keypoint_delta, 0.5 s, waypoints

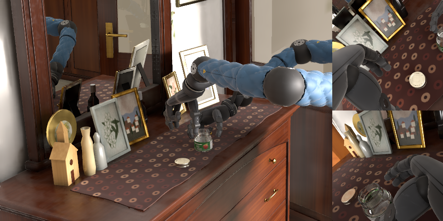R 96 638 1772, -24 47 -85, -96 3 29, 78, tips 16 -1 124, 28 93 125, 6 94 125, -13 41 71. L 25 540 1560, 0 100 0, 69 0 -73, 73, tips 16 -2 124, 28 -91 125, 6 -92 125, -13 -40 66. Camera 688, -2 30 95, 100 5 0

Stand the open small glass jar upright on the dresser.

R513431548497501501505501498t500499500i500500500m500500500r500500497 L500500500t500500500i500500500m500499500r500500500
